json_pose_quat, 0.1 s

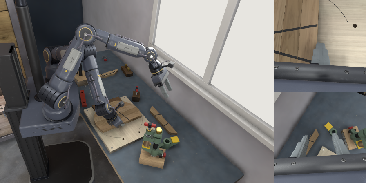R 631 -289 329, 45 -35 -82, -62 -78 0, 55. L 417 -207 42, 54 19 -82, 28 -96 -4, 0. Base. Camera 174 -1097 1020, 26 74 -61, 96 -27 9
{"right": {"position": [0.631, -0.289, 0.329], "rotation": [0.095, 0.902, -0.314, 0.280], "gripper": 0.055}, "left": {"position": [0.417, -0.207, 0.042], "rotation": [0.062, -0.945, -0.128, -0.294], "gripper": 0.000}, "base": [0.000, 0.000, 0.000]}

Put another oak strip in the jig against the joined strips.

{"right": {"position": [0.631, -0.287, 0.330], "rotation": [0.097, 0.902, -0.314, 0.281]}, "left": {"position": [0.416, -0.206, 0.041], "rotation": [0.087, -0.944, -0.132, -0.289]}, "base": [0.000, 0.000, 0.001]}
